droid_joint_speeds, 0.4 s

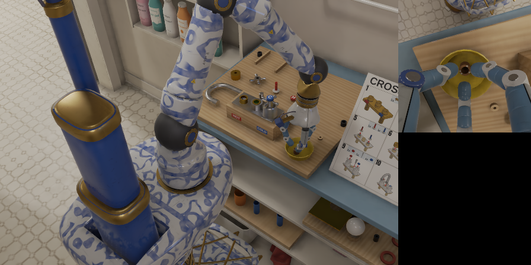R joints 1 26 -36 122 16 46 -90, 345 -188 804, -15 4 -99, 72 68 -8, 20, tips 0 -18 147, 16 9 147, -16 9 146. Torso joints 432. Base. Camera -485 -652 1799, 49 52 -70, 65 -76 -10

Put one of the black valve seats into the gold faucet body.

[-0.19, -0.17, -0.05, -0.11, -0.13, 0.25, 0.26, 0.74, 0.000, -0.024, 0.000, 0.021, 0.013, 0.001, -0.019, 0.012, 0.000, 0.000, 0.000, 0.000, 0.000]
